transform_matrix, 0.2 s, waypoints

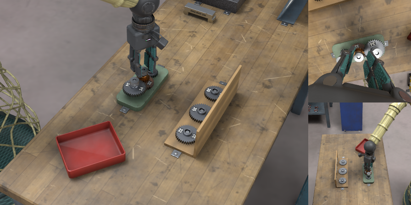R 739 129 96, 1 -1 -100, -50 -87 1, 34. Base. Camera 1270 -795 1042, -33 61 -72, 87 49 2
matrix: 0.869 -0.495 0.006 0.739 -0.495 -0.869 -0.010 0.129 0.010 0.005 -1.000 0.096; gripper: 0.034
base: 0.000 0.000 0.000

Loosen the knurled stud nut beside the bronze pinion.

matrix: 0.505 -0.863 0.000 0.740 -0.863 -0.505 -0.011 0.128 0.010 0.005 -1.000 0.095
